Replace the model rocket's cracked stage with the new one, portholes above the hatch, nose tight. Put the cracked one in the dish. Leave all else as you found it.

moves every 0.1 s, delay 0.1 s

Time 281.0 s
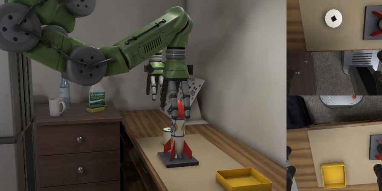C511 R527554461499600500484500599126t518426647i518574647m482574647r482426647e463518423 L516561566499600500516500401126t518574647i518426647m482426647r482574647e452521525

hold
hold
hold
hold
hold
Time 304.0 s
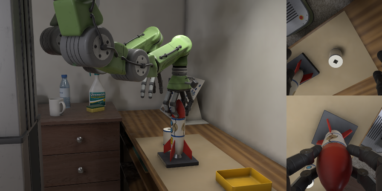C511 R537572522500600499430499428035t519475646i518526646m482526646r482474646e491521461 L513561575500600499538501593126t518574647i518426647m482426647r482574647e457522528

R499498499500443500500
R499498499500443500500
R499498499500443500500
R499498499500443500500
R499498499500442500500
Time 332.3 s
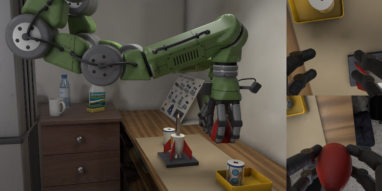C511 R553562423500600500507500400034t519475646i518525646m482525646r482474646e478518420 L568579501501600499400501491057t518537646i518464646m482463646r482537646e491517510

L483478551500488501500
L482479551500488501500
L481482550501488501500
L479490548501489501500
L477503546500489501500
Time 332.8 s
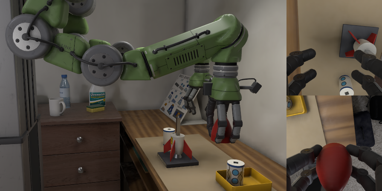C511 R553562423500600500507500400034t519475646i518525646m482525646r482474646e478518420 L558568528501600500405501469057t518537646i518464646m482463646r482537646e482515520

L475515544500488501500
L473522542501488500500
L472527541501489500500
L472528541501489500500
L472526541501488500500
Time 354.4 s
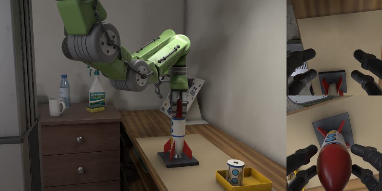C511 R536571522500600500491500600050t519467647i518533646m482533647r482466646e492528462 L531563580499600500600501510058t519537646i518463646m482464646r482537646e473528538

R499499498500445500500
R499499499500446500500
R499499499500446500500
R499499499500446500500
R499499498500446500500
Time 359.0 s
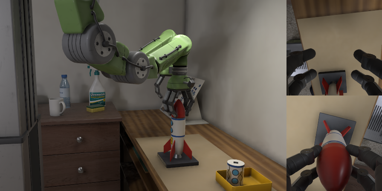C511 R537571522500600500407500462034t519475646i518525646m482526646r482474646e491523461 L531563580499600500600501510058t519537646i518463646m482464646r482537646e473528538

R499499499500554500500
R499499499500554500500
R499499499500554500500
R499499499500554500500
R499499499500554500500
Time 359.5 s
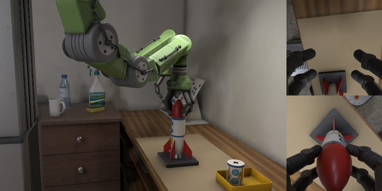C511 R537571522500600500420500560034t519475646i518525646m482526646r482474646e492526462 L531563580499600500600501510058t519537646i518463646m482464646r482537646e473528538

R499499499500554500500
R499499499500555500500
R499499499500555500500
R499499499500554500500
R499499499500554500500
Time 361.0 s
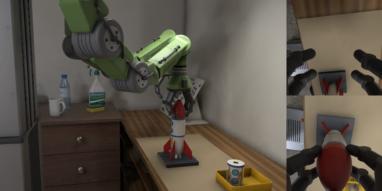C511 R537571522500600500594500534034t519475646i518525646m482526646r482474646e492530462 L531564581499600500600501510058t519537646i518463646m482464646r482537646e473528538

R499499499500495500500t500504499i500494499m500494499r500506499
R499499499500494500500t500499500i500501500m500501500r500499500
R499499499500490500500t500499500i500501500m500501500r500499500
R499499499500481500500t500498500i500502500m500502500r500499500
R499499498500471500500t500498500i500502500m500502500r500498500
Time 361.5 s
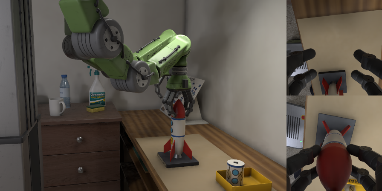C511 R537571522500600500590500544038t519473647i518527647m482527647r482472646e492529463 L531563580499600500600501510058t519537646i518463646m482464646r482537646e473528538

R499499498500459500500t500494500i500506500m500505500r500495500
R499499499500450500500i500506500m500506500r500494500
R499499499500447500500m500504500
R499499498500446500500i500502500r500499500
R499499499500445500500
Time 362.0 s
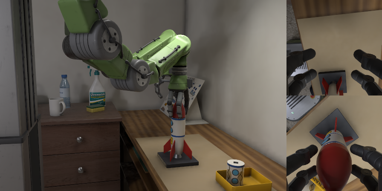C511 R537571522500600500532500595050t519467647i518533647m482533647r482467646e492528462 L531563580499600500600501510058t519537646i518463646m482464646r482537646e473528538

R499500499500445500500
R499499499500446500500
R499499498500446500500
R499499498500446500500
R499499499500446500500
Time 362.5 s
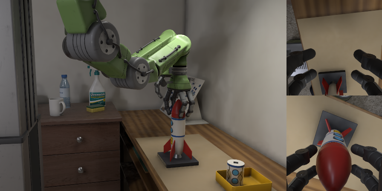C511 R537571522500600500435500576050t519467647i518534647m482533647r482467646e492527462 L531564580499600500600501510058t519537646i518463646m482464646r482537646e473528538

R499499499500446500500
R499499499500445500500
R499499499500445500500
R499499499500446500500
R499499499500446500500
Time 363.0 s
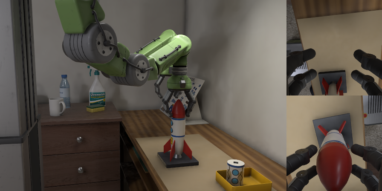C511 R537571522500600500402500482050t519467647i518534647m482533647r482467646e491524462 L531564580499600500600501510058t519537646i518463646m482464646r482537646e473528538

R499499498500446500500
R499499498500446500500
R499499499500445500500
R499500499500445500500
R499500498501446500500
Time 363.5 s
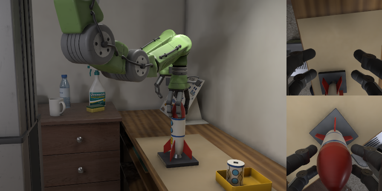C511 R537571522500600499465499406050t519467647i518534647m482533647r482467646e491521461 L531563580499600500600501510058t519537646i518463646m482464646r482537646e473528538

R499499498501446500500
R499499499500446500500
R499499499500446500500
R500499499500445500500
R500499499500445500500
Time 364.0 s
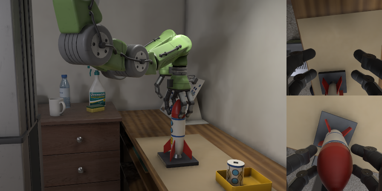C511 R537571522500600500562500422050t519467647i518534647m482533647r482467646e491517461 L531563580499600500600501510058t519537646i518463646m482464646r482537646e473528538

R499499499500448500500
R499499498500457500500
R498499498500469500500
R499499499501484500500
R499499499501495500500
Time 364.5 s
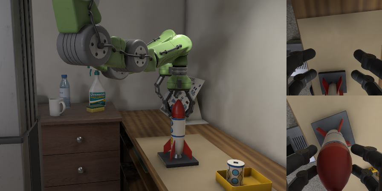C511 R537571522500600500600500496050t519467647i518534647m482533647r482467646e490514460 L531563580499600500600501510058t519537646i518463646m482464646r482537646e473528538

hold
hold
R499500499500502500500t500505500i500495500m500495500r500505500
R499499499500504500500
R499499499500508500500t500505500i500495500m500495500
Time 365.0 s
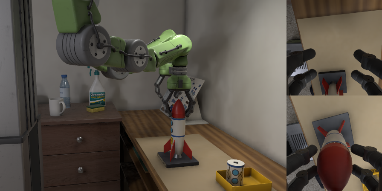C511 R537571522500600500600500500049t519468647i518533647m482533647r482467646e490514460 L531564580499600500600501510058t519537646i518463646m482464646r482537646e473528538

R499499499500512500500t500505500i500495500m500495500r500505500
R499499498500520500500t500505500i500495500m500495500r500504500
R499499498500529500500t500502500i500495500m500499500r500504500
R499499499500541500500t500504499i500494498m500494498r500504499
R499500499500550500500t500510496i500486495m500485495r500513496
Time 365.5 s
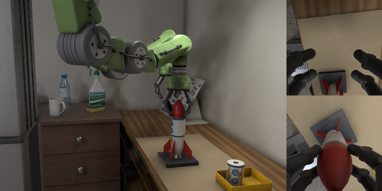C511 R537571522500600500595500468038t519473647i518527647m482529647r482473647e491515460 L531564580499600500600501510058t519537646i518463646m482464646r482537646e473528538

R499500498500553500500t500516494i500477492m500476492r500521493
R499499498500554500500t499517494i500476492m500475492r500523492
R499499499500555499500i500477492
R499499499500555499500t499516495
R498498499500554500500
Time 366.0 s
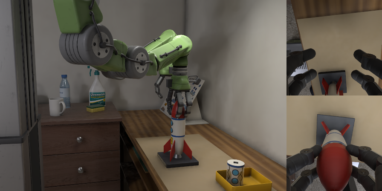C511 R537571522500600500525500403034t519475646i518525646m482527646r482475646e491519461 L531564581499600500600501510058t519537646i518463646m482464646r482537646e473528538

R498499499500554500500
R499499499500554500500
R498498499500554500500
R498499499500554500500
R499499499500554500500
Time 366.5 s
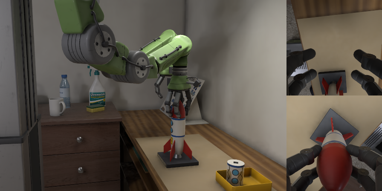C511 R537571522500600500430500429034t519475646i518525646m482526646r482475646e491522461 L531564580499600500600501510058t519537646i518463646m482464646r482537646e473528538

R499498499500554500500
R499499499500555500500
R499499499500555500500
R499499499500554500500
R499499499500554500500
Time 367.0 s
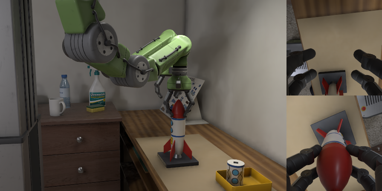C511 R537571522500600500403500524034t519475646i518525646m482526646r482475646e492525461 L531563580499600500600501510058t519537646i518463646m482464646r482537646e473528538

R499499499500554500500
R499499499500554500500
R499499499500554500500
R499499499500555500500
R499499499500555500500
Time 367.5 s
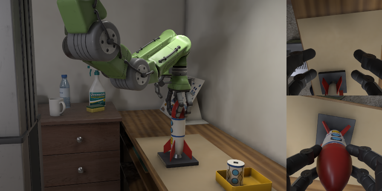C511 R537572522500600500470500595034t519475646i518525646m482526646r482475646e492528462 L531563580499600500600501510058t519537646i518463646m482464646r482537646e473528538

R499499499500554500500
R499499499501554500500
R499499499501554500500
R499499499500552500500
R499499499500543500500
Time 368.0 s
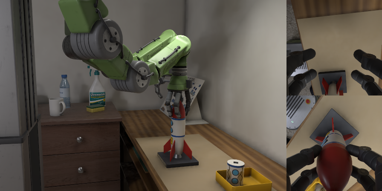C511 R537572522500600500566500575034t519475646i518525646m482526646r482475646e492529462 L531563580499600500600501510058t519537646i518463646m482464646r482537646e473528538

R499499499500531500500
R499499499500517500500
hold
hold
R499499499500498500500t500512496i500484495m500483495r500517495
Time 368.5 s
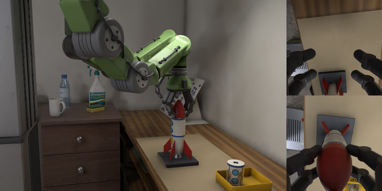C511 R537572522500600500594500535034t519475646i518525646m482526646r482475646e492530463 L531564580499600500600501510058t519537646i518463646m482464646r482537646e473528538

R499499499500496500500t500504499i500494499m500494499r500506499
R499499499500493500500t500499500i500501500m500501500r500499500
R499499499501490500500t500499500i500501500m500501500r500499500
R499499499501481500500t500498500i500502500m500502500r500499500
R499499498500471500500t500498500i500502500m500502500r500498500
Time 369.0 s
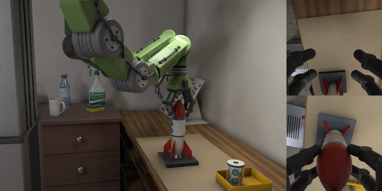C511 R537572522500600500590500544038t519473646i518527646m482528647r482472646e492530463 L531563580499600500600501510058t519537646i518463646m482464646r482537646e473528538

R499499498500459500500t499495500i500505500m500505500r500496500
R499499499500450500500i500505500r500495500
R499499499500447500500t499496500
R499499498500446500500m500501500r500498500
R499499498500445500500
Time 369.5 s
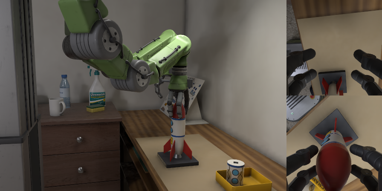C511 R537571522500600500532500595048t518468646i518532646m482533647r482467646e492529462 L531564580499600500600501510058t519537646i518463646m482464646r482537646e473528538

R499499499500445500500
R499500499500446500500
R499499499500446500500
R499499499500446500500
R499499499500445500500
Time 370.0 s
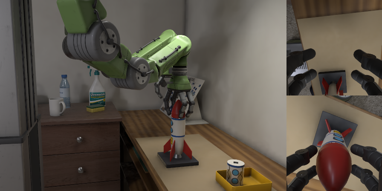C511 R537571522500600500435500576050t518467646i518533646m482533647r482467646e492527462 L531564580499600500600501510058t519537646i518463646m482464646r482537646e473528538

R499499498501445500500
R499500498501446500500
R500499499500446500500
R499499499500445500500
R499499499500446500500
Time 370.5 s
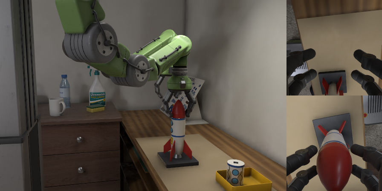C511 R537571522500600500402500482050t518467646i518533646m482533647r482467646e492524462 L531563580499600500600501510058t519537646i518463646m482464646r482537646e473528538

R499499499500446499500
R499499499500446500500
R499500498500445500500
R499499498501446500500
R499499498501446500500
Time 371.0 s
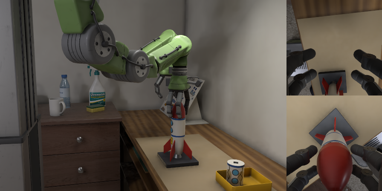C511 R537572522500600499465499406050t518467646i518533646m482533647r482467646e491521461 L531563580499600500600501510058t519537646i518463646m482464646r482537646e473528538

R499499499500446500500
R499499499500445500500
R499499499500445500500
R499499499500446500500
R499499499500446500500
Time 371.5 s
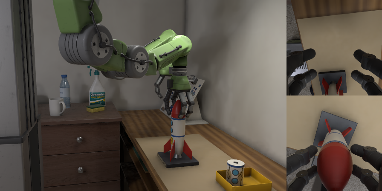C511 R537571522500600500563500422050t518467646i518533646m482533647r482467646e491518461 L531564580499600500600501510058t519537646i518463646m482464646r482537646e473528538

R499499498501447500500
R499499498501457500500
R500500498500469500500
R500499499500484500500
R499499499500495500500
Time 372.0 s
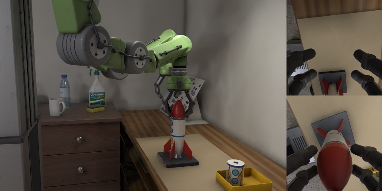C511 R537572522500600500600500496050t518467646i518533646m482533647r482467646e491515460 L531563580499600500600501510058t519537646i518463646m482464646r482537646e473528538

hold
hold
R499499499500502500500t500502500i500497500m500497500r500502500
R499499499500505500500t500504500i500495500m500495500r500505500
R499499499500508500500t500504500
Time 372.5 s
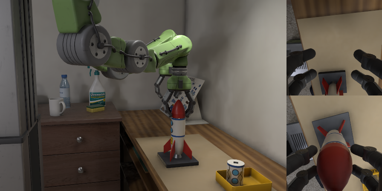C511 R537571522500600500600500500049t518467646i518533646m482533647r482467646e491515460 L531563580499600500600501510058t519537646i518463646m482464646r482537646e473528538

R499499499500511500500t500504500i500495500m500495500r500505500
R499499499500520500500t500504500i500495500m500495500r500505500
R499499499500530500500t500504500i500495500m500499500r500505500
R499499498500541499500t500501500i500499500m500498500r500501500
R499500498500549499500t500506498i500490497m500489497r500510497
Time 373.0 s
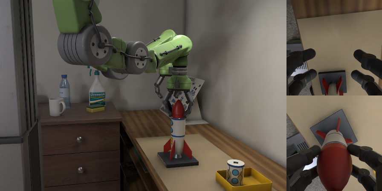C511 R537571522500600500595500468039t518472647i518527647m482529647r482473647e491516461 L531564580499600500600501510058t519537646i518463646m482464646r482537646e473528538

R499500498500553500500t500512496i500481494m500479494r500518494
R499499499500554500500t500516495i500476491m500475491r500524492
R499499499500555500500i500477492m500476492r500522493
R499499499501555499500
R499499499500554499500
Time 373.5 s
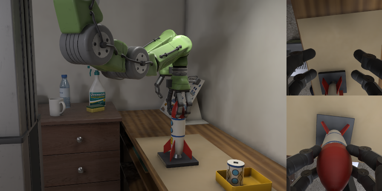C511 R537572522500600500525500403035t519474646i518525646m482527646r482475646e491519461 L531564580499600500600501510058t519537646i518463646m482464646r482537646e473528538

R499499499500554500500
R499499499500554500500
R499499499500554500500
R499499499500554500500
R499499499500554500500
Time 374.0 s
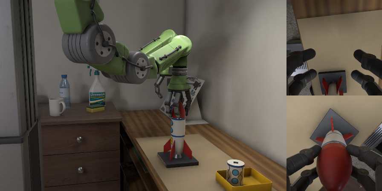C511 R537572522500600500430500428035t519474646i518525646m482526646r482475646e491523461 L531563580499600500600501510058t519537646i518463646m482464646r482537646e473528538

R499499499500555500500
R499499499500555500500
R499499499500554500500
R499499499500554500500
R499499499500554500500
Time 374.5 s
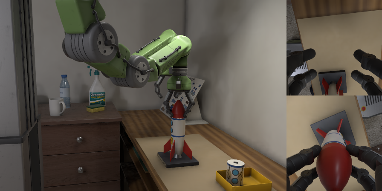C511 R537572522500600500403500523035t519474646i518525646m482526646r482474646e492526462 L531563580499600500600501510058t519537646i518463646m482464646r482537646e473528538

R499499499500554500500
R499499499500554500500
R499499499500555500500
R499499499500555500500
R499499499500554500500
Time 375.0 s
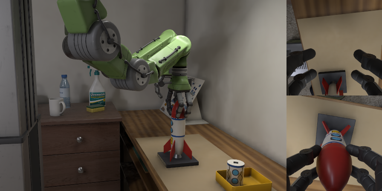C511 R537572522500600500470500595035t519474646i518525646m482526646r482474646e492528462 L531563580499600500600501510058t519537646i518463646m482464646r482537646e473528538

R499499499500554500500
R499499499500554500500
R499499499500554500500
R499499499500553500500
R499499499501544500500
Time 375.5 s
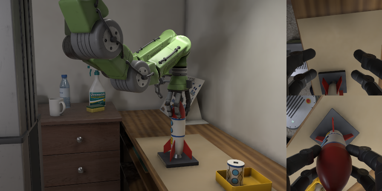C511 R537572522500600500566500575035t519474646i518525646m482526646r482474646e492529463 L531563580499600500600501510058t519537646i518463646m482464646r482537646e473528538

R499499499501531500500
R499499499500516500500
R499499499500505500500
hold
hold
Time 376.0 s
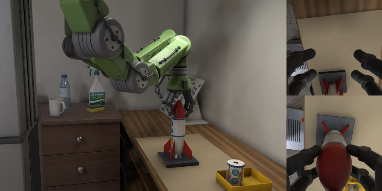C511 R537572522500600500594500535035t519474646i518525646m482526646r482474646e492530462 L531563580499600500600501510058t519537646i518463646m482464646r482537646e473528538

R499499499500498500500t500508498i500489497m500488497r500512497
R499499499500496500500t500501500i500499500m500499500r500501500
R499499499500494500500t500499500i500501500m500501500r500499500
R499499499500490500500t500498500i500501500m500502500r500499500
R499499499500481500500t500498500i500502500m500502500r500499500
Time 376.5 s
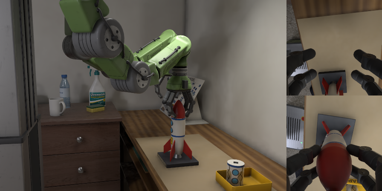C511 R537572522500600500592500540038t519473646i518527646m482528647r482473646e492530463 L531563580499600500600501510058t519537646i518463646m482464646r482537646e473528538

R499499498500471500500t500497500i500502500m500502500r500498500
R499499498500460500500t500496500i500505500m500504500r500495500
R499500498501451500500r500495500
R499499499501447500500
R499499499500446500500i500502500r500499500
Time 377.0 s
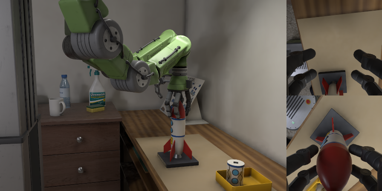C511 R537572522500600500551500586046t519468646i518531647m482531647r482468647e492529462 L531564580499600500600501510058t519537646i518463646m482464646r482537646e473528538

R499499499500446500500
R499499499500447500500
R499499498500447500500
R499499498500447500500
R500499499500446500500
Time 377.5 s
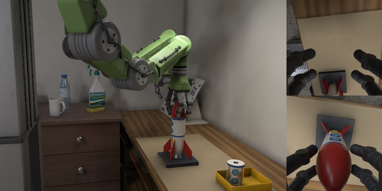C511 R537572522499600500454500589049t519468646i518533646m482532647r482467646e492527462 L531564580499600500600501510058t519537646i518463646m482464646r482537646e473528538

R499500499500446500500
R499499499501447500500
R499499499501447500500
R499499498500447499500
R499499498500447499500
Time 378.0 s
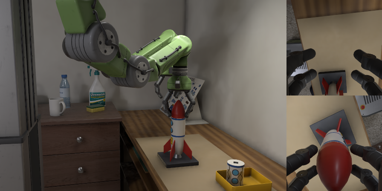C511 R537572522499600500400499507049t519468646i518533646m482532647r482467646e492525462 L531564580499600500600501510058t519537646i518463646m482464646r482537646e473528538

R499499499500446500500
R499499499500446500500
R499499499500447500500
R499499499500449500500
R499499498500458500500
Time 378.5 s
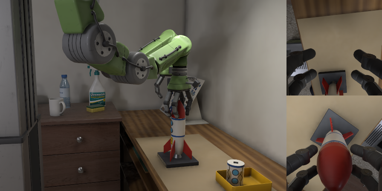C511 R537572522500600500441500419049t519468646i518533646m482532647r482467646e491523461 L531564580499600500600501510058t519537646i518463646m482464646r482537646e473528538

R499499498500469500500
R499500499500483500500
hold
R499499499
hold
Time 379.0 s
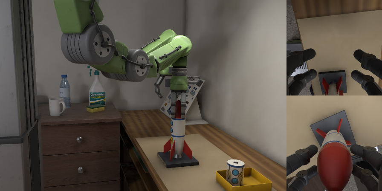C511 R537572522500600499486499401049t519468646i518533646m482532647r482467646e491521461 L531563580499600500600501510058t519537646i518463646m482464646r482537646e473528538

Rt499502500i500497500m500497500r500503500
R499499498501502500500t499504500i500495500m500495500r500505500
R499499498501504500500t500505500
R499499499500507500500t500504500i500495500m500495500r500505500
R499499499500512500500t500501500i500495500m500495500r500505500
R499500499500520500500t500499500i500501500m500499500r500505500
